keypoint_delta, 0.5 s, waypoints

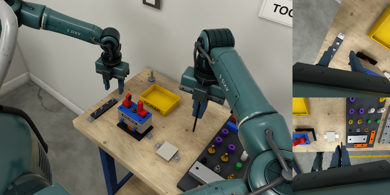R 148 484 448, -1 100 -2, 88 0 -47, 4. L -110 623 693, -1 100 0, 92 1 -39, 47. Base. Camera 707, 1 69 72, 100 -2 0

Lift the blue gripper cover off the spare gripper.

R500499499503501499495501503 L540420440522501565478499435 B500500500
